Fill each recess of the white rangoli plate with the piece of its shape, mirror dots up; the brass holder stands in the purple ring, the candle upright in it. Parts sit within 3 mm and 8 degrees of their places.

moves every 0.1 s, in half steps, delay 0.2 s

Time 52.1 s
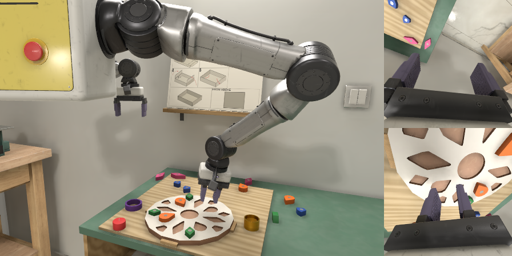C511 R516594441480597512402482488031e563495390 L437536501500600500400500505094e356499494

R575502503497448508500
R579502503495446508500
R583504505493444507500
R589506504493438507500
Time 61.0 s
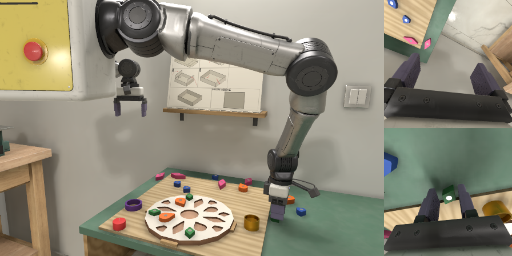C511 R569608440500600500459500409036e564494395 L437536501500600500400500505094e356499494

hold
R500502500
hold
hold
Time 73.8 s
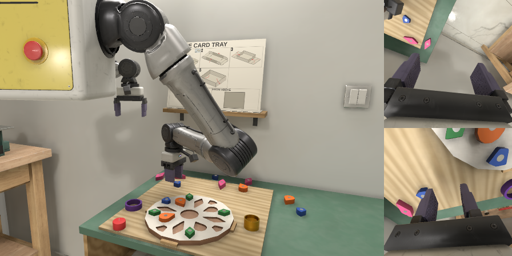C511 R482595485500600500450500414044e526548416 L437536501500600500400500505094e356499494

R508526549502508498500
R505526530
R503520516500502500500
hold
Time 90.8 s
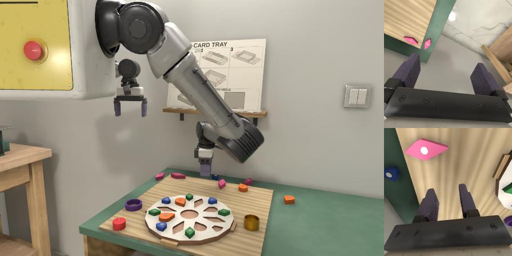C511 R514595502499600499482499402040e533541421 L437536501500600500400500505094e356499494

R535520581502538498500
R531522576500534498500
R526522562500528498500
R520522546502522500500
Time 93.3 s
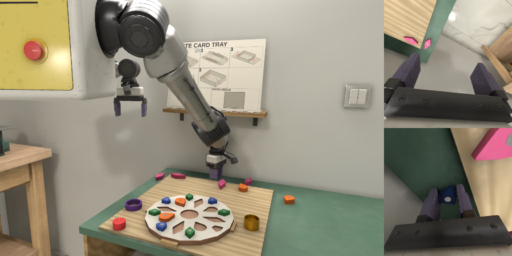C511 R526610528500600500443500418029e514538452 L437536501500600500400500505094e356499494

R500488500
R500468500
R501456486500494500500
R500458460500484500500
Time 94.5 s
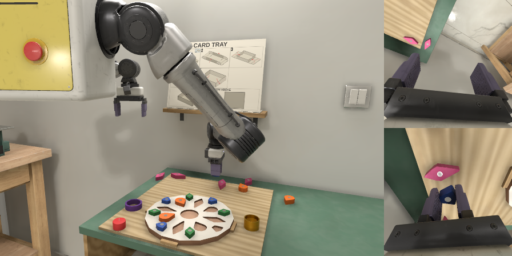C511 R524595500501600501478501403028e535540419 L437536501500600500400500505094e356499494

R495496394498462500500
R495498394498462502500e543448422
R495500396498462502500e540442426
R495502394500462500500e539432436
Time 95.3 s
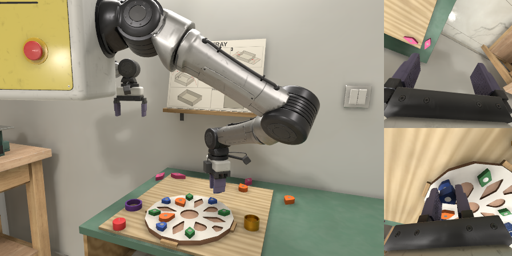C511 R522594458500600501530500405028e554517386 L437536501500600500400500505094e356499494

R493512400500464502500
R494514406500466502500e515446483
R495518420500470500500e507468485
R496520436498476500500e503482488
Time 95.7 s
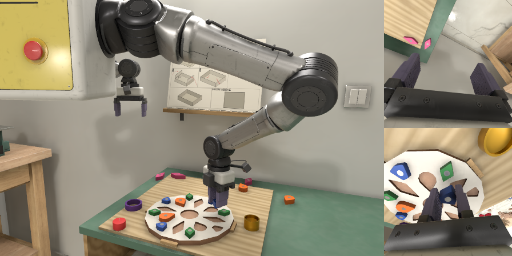C511 R520596433500600501558500419028e560501381 L437536501500600500400500505094e356499494

R498520458498484500500
R500520480
R499516494500498500500
hold
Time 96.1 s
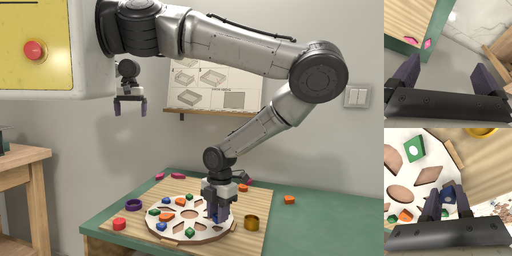C511 R519600419500600500572500431028e561496378 L437536501500600500400500505094e356498494

hold
R500500500
hold
R500502500
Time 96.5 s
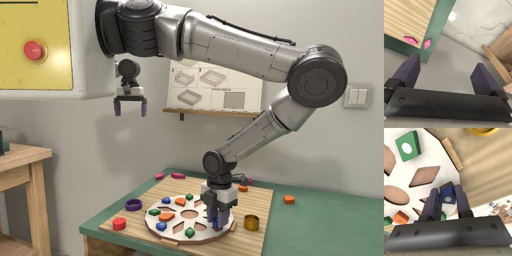C511 R519602418500600500573500431028e560498377 L437536501500600500400500505094e356499494

R500506502
R500510502
R500510500
R500508502
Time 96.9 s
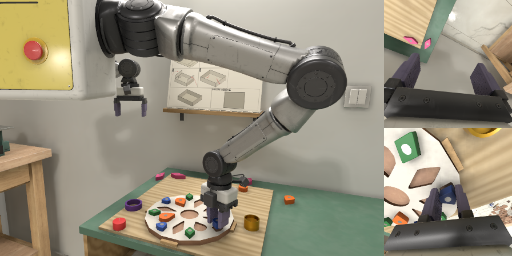C511 R519603418500600500573500431028e560499376 L437536501500600500400500505094e356499494

R500508502
R500508500
R500508498
R500508500
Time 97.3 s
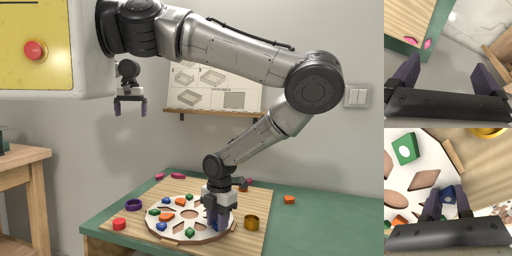C511 R519604419500600500573500431028e559501375 L437536501500600500400500505094e356499494

hold
hold
R500502500500500500510
R500502500500500500506
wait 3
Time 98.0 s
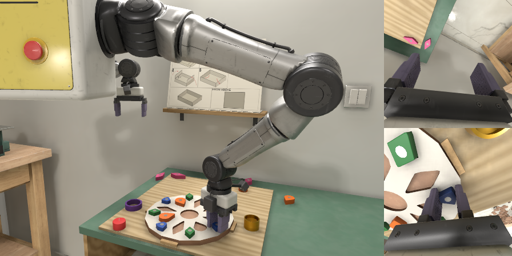C511 R519605418500600500573500431028e558502375 L437536501500600500400500505094e356499494

hold
R500494502
R502476502
R508460505
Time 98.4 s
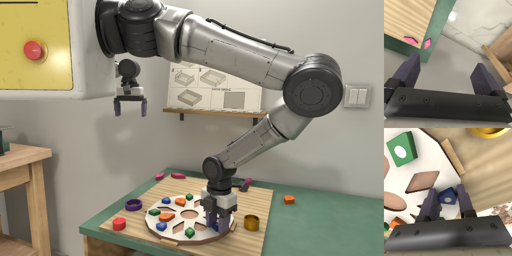C511 R519606418500600500573500431034e558502375 L437536501500600500400500505094e356499494

R530458521500506500500
R550466542500512500517e528432570
R571472558500514500500e524426594
R584476567500516500500e518428591
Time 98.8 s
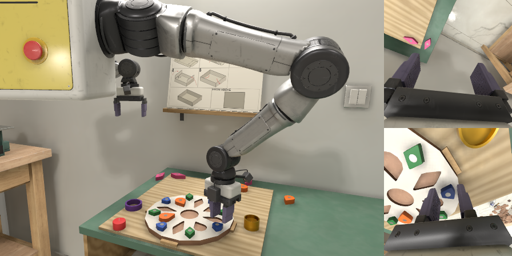C511 R523598422500600500571500429034e562494381 L437536501500600500400500505094e356499494

R589482570500518500500
R587490571500518500500
R589494570500518498500
R589498570500516498500
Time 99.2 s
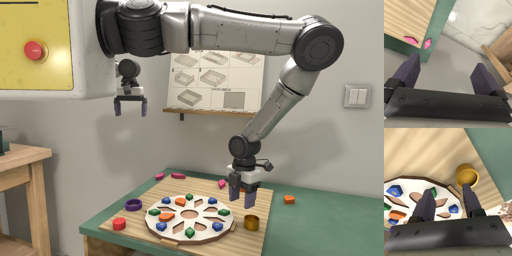C511 R541594436500600500561500421051e566480397 L437536501500600500400500505094e356499494

R589502570500516500500
R587506571500518500500
R587510571502518500500
R586516569502516500500
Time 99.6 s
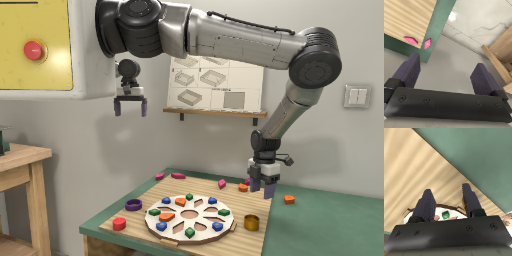C511 R560593451500600500551500414051e565489392 L437536501500600500400500505094e356499494

R586522569500516498500
R580526565500516498500
R565528556500514498500
R552530542500512498500
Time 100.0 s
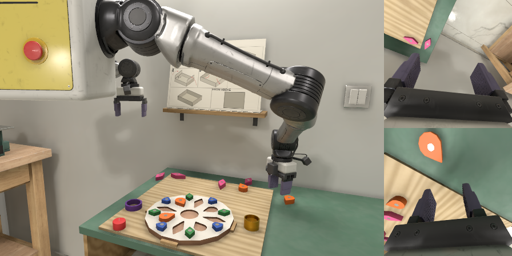C511 R579597465499600501539501408051e559508395 L437536501500600500400500505094e356499494

R537530529500508498500
R524526518498506498500
R511514509
hold
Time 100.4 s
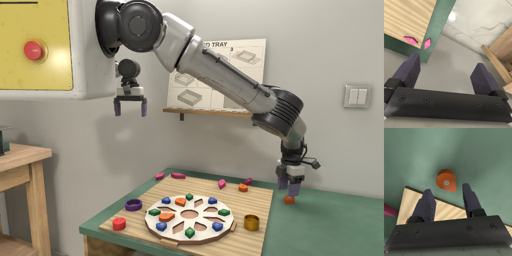C511 R589602473499600501532501405051e553520409 L437536501500600500400500505094e356499494

hold
hold
hold
R502512500
R504524500500502500500
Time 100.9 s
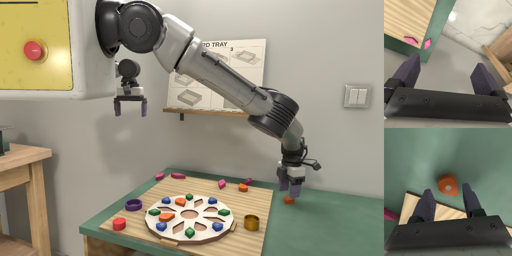C511 R590604474499600500531500405051e551522412 L437536501500600500400500505094e356499494

R500526500
R498522500
R502516500
R500510500
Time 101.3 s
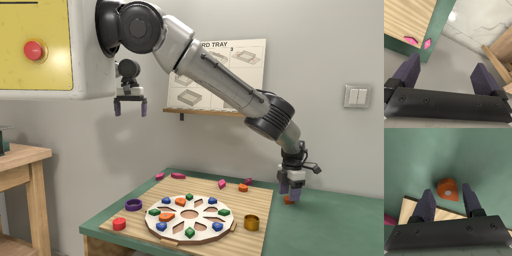C511 R590608474499600500530500405051e549524415 L437536501500600500400500505094e356499494

hold
hold
hold
R502500500500500500460
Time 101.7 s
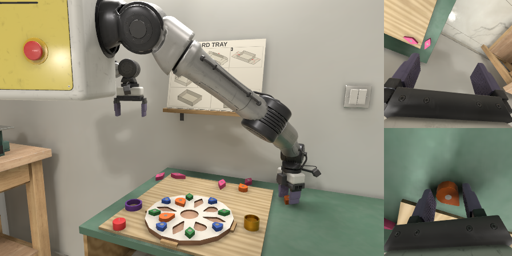C511 R590610474499600500530500405051e548525416 L437536501500600500400500505094e356499494

R502500500500500500460
R500500500502500500460
R498500500500500500460
R500500500500500500464
hold
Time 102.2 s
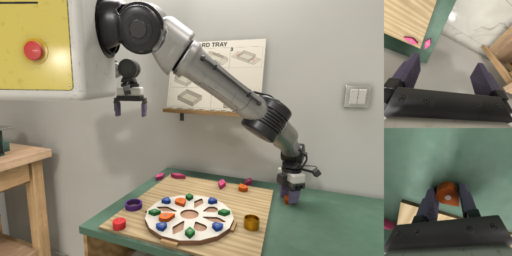C511 R591610474499600500530500405040e548525416 L437536501500600500400500505094e356499494

R500488500
R500468500
R490454495500502500500
R467452485500506500500
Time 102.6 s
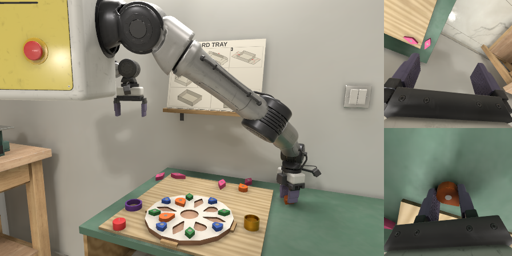C511 R590609474500600501530501405036e549525415 L437536501500600500400500505094e356499494

R437458473500512500500
R417464467500514502500
R404472464498514502500
R398478463498516502500
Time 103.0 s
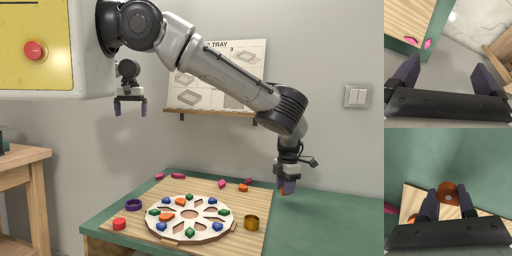C511 R584599471501600501526501403036e555517403 L437536501500600500400500505094e356499494

R396484461500516502500
R396490459500516502500
R398496459500516502500
R398500461500516502500
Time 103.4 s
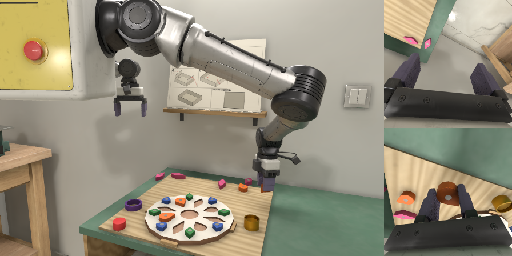C511 R565594465501600500516500401036e559507393 L437536501500600500400500505094e356499494

R398504461498516500500
R398508461498516500500
R400512463500514500500e479542472
R408516464500514502500e473552470
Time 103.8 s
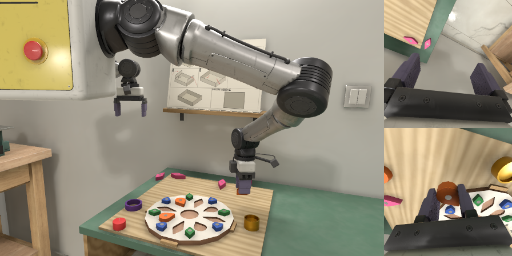C511 R541594456501600500503500400036e560505388 L437536501500600500400500505094e356499494

R421520469500512502500
R438522477500510500500
R459524486500506500500
R481522494
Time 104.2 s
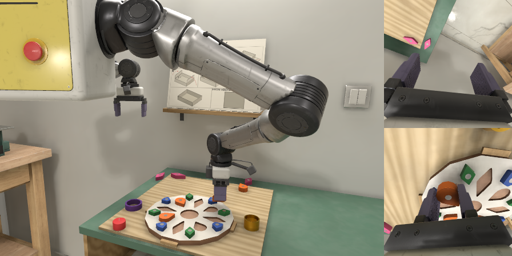C511 R521597448500600500493500400036e555515383 L437536501500600500400500505094e356499494

R496516496
hold
R500502500
hold
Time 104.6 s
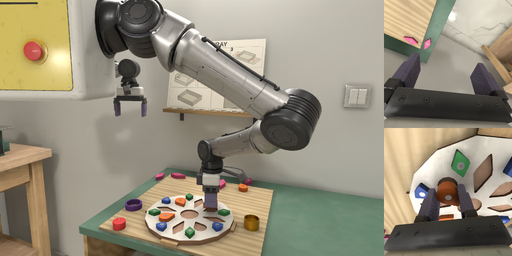C511 R516601446500600500490500400036e551521381 L437536501500600500400500505094e356499494

hold
R500502500500502500500
R500508500
R500510500
R500510500
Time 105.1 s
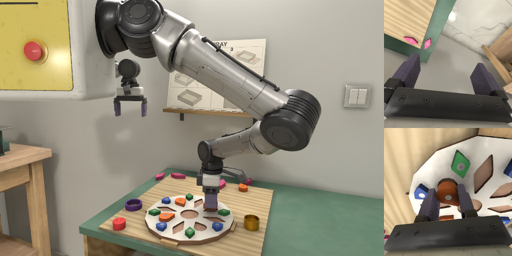C511 R516602446500600500490500400036e551521381 L437536501500600500400500505094e356499494

R502508500
R502508500
R500508500
R500508502
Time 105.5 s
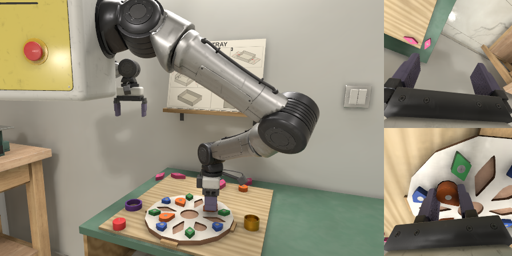C511 R516604446500600500489500401036e550522381 L437536501500600500400500505094e356499494

R500506502
hold
hold
R500500500
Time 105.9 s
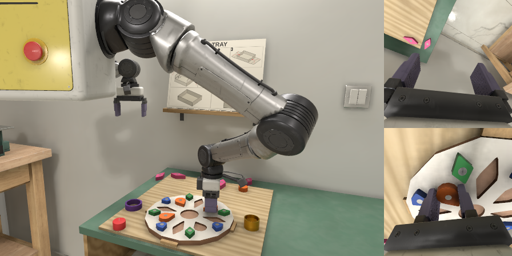C511 R516605446500600500490500401036e549523381 L437536501500600500400500505094e356499494

hold
hold
hold
R500500500500500500510
R500500500500500500506
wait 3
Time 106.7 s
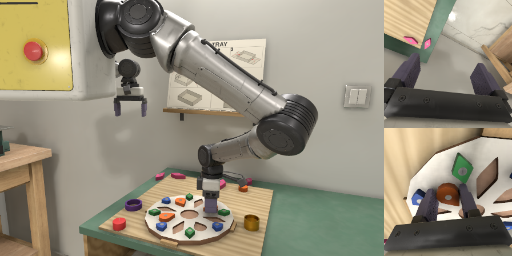C511 R516605446500600500489500401045e549523381 L437536501500600500400500505094e356499494

hold
R500494500
R500478500
R505464506500498500500
R520460526500494500500
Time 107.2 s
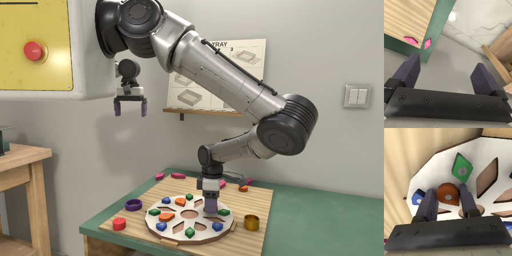C511 R516605446500600500489500401042e550523381 L437536501500600500400500505094e356499494

R534466549500490500524
R548474570500486500500
R553480580500484500500
R558488583500484500500
